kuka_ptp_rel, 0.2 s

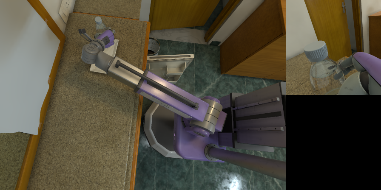R joints 20 100 120 122 86 -40, 608 -401 907, 44 -64 -63, -82 -57 0, 51, tips 14 13 122, 23 80 123, 5 80 123, -8 29 69, -16 30 59. Torso joints 420. Camera 379 104 1613, -3 -25 -97, -99 -10 5

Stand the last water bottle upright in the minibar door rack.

PTP_REL {A1 0.74, A2 2.96, A3 -2.3, A4 -0.42, A5 2.79, A6 -1.81}
GRIP(36.4)
SET_thumb({thumb_x -0.3, thumb_y 1.1, thumb_z -0.5})
SET_ring({ring_x 0.1, ring_y 0.0, ring_z -1.5})
